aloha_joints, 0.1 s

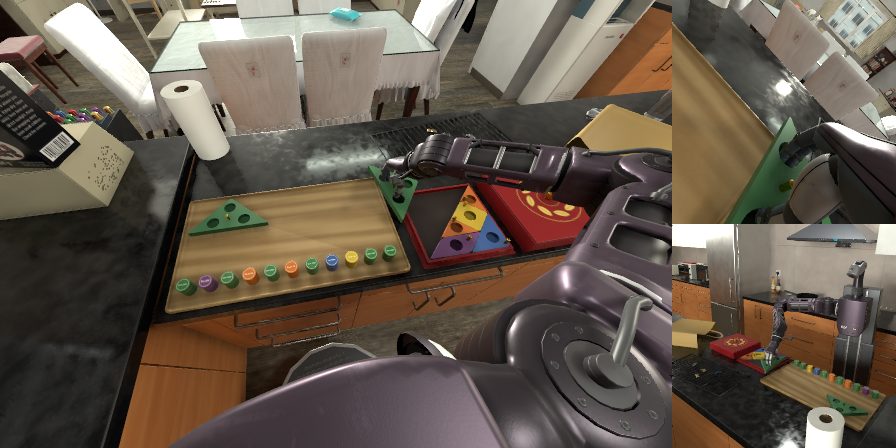R joints 84 75 -101 112 53 -49 53, 488 -311 81, 0 0 -100, 100 0 0, 48, tips 12 8 104, 20 69 106, 6 69 105, -9 35 47, -18 35 43. Torso joints 666. Base. Head -19 56. Camera 118 -26 545, 53 -18 -83, -32 -95 0
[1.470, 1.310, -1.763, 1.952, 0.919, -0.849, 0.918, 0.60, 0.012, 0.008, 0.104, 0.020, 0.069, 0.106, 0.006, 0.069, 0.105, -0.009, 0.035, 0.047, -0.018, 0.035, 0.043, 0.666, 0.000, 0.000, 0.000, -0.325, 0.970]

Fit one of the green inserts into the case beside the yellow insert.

[1.439, 1.320, -1.728, 1.976, 0.795, -1.041, 1.258, 0.41, 0.013, 0.022, 0.103, 0.020, 0.062, 0.105, 0.005, 0.063, 0.104, -0.009, 0.035, 0.047, -0.018, 0.035, 0.043, 0.666, 0.000, 0.000, 0.000, -0.325, 0.970]
